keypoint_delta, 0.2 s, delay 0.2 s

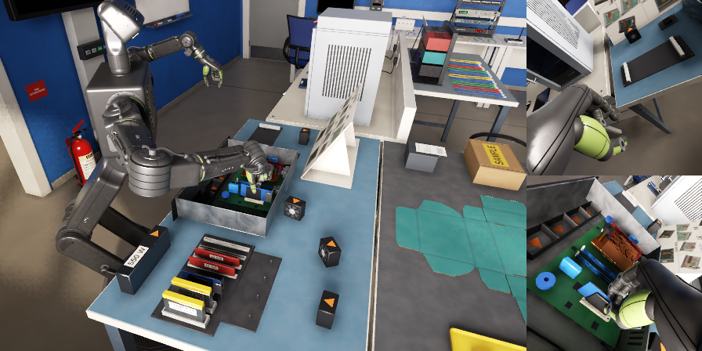R -7 673 930, 2 100 3, 20 -3 98, 3, tips 16 38 124, 23 57 125, 6 55 125, -10 43 56, -22 42 51. L -217 551 1579, 0 100 0, -100 0 5, 15, tips 15 -26 124, 15 -68 125, 6 -43 74, -10 -40 66, -21 -39 59. Base. Camera 745, 2 56 83, 100 -3 0

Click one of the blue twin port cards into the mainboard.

R500494500500499505498500496t504536481i497482492m499482490r500500500l500500500 L500500500504501500495501500t500501500i500500500m500500499r500500500l501500499
